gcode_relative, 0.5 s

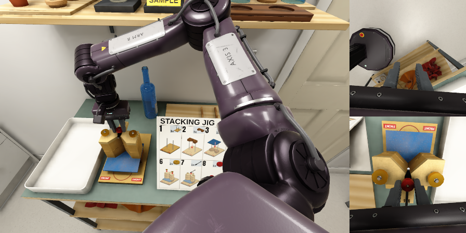R 524 -215 1039, 0 0 -100, 69 72 0, 24. L 410 250 1031, 0 -1 -100, 100 0 0, 30. Base. Head -49 46. Camera 110 -60 1512, 45 -52 -72, -75 -66 0

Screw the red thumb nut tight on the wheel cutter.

T1 G91 G1 X0.3 Y-0.6 Z-0.8 A0.0 B-0.1 C-53.5 S13.9
